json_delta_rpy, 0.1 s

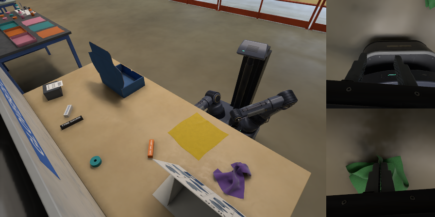R 569 -223 51, 0 -1 -100, 21 -98 1, 2. L 345 104 536, 0 0 -100, -10 -99 0, 47. Base. Camera 1261 310 1675, -52 -49 -70, -64 77 -6

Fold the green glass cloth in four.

{"right": {"position": {"x": -7.1, "y": 0.1, "z": 11.9}, "rotation": {"roll": 0.0, "pitch": 0.0, "yaw": -0.5}, "grip": 0.00}}
